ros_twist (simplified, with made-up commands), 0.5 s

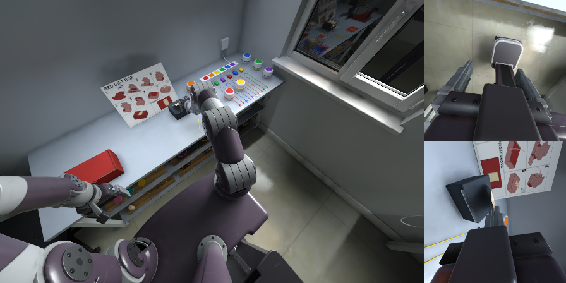R 689 -336 151, 87 1 -50, 49 2 87, 0. L 292 199 273, -1 0 -100, 0 -100 0, 94. Base. Camera -4 -43 874, 39 -32 -86, -63 -78 0

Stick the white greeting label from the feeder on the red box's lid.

right_twist: {linear: {x: -0.142, y: 0.140, z: 0.096}, angular: {x: 0.00, y: 0.00, z: -0.03}}
right_gripper: {position: 0.000}
left_twist: {linear: {x: -0.001, y: 0.000, z: 0.000}, angular: {x: 0.00, y: 0.00, z: 0.00}}
left_gripper: {position: 0.094}
cmd_vel: {linear: {x: 0.000, y: 0.000}, angular: {z: 0.000}}
